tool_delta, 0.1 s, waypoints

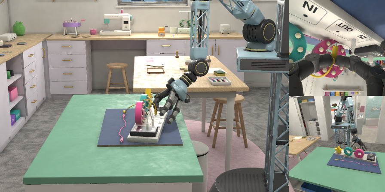R 56 548 1888, -71 65 -28, 43 9 -90, 3, tips 0 -20 160, 30 95 176, 0 6 162, -30 94 177. Camera 1445, 0 25 97, 100 1 0

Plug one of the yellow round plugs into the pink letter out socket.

R506501510500497501497t500525482m500465470r500501500
